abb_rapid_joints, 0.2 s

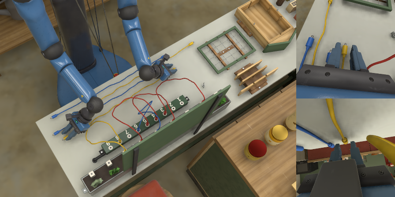R joints -6 5 80 -50 -90 -83, 465 -346 31, 3 -77 -64, 100 4 0, 26. L joints -16 6 79 -48 -100 -74, 446 279 31, -2 77 -64, 100 2 0, 26. Torso joints 756. Base. Camera 997 -348 1620, -28 25 -93, 56 83 6
T_ROB_R: MoveAbsJ [-6.0,4.9,79.7,-49.8,-89.5,-83.4], vmax, fine, tool0;
T_ROB_R: g_MoveTo 25.6;
T_ROB_L: MoveAbsJ [-16.1,5.7,78.7,-47.7,-99.7,-74.4], vmax, fine, tool0;
T_ROB_L: g_MoveTo 26.1;
Set_torso [756.1];
Set_base [0.0,0.0,0.0];

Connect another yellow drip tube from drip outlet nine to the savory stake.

T_ROB_R: MoveAbsJ [-5.8,5.3,77.1,-49.9,-87.8,-81.8], vmax, fine, tool0;
T_ROB_L: MoveAbsJ [-15.9,6.1,76.1,-47.6,-98.0,-72.9], vmax, fine, tool0;
Set_base [-0.1,0.0,0.0];
